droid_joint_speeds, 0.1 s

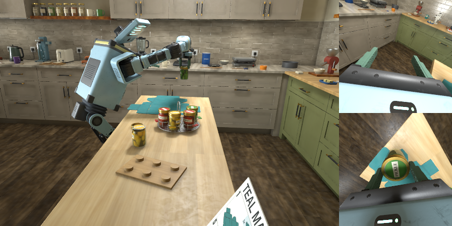R joints 137 26 -96 68 106 -99 24, 602 -189 273, 1 0 -100, 32 -95 0, 71. L joints 108 59 -84 134 13 -68 -98, 567 206 239, 95 -13 -27, -14 -99 0, 94. Torso joints 405. Base. Camera -666 -1773 553, 55 77 -32, 82 -57 1

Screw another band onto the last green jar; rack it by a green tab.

[0.05, -0.21, -0.03, 0.18, 0.14, 0.09, -1.51, 0.48, -0.12, -0.50, -0.11, 0.09, -0.22, -0.02, 0.00, 0.15, 0.006, 0.000, 0.000, 0.00]
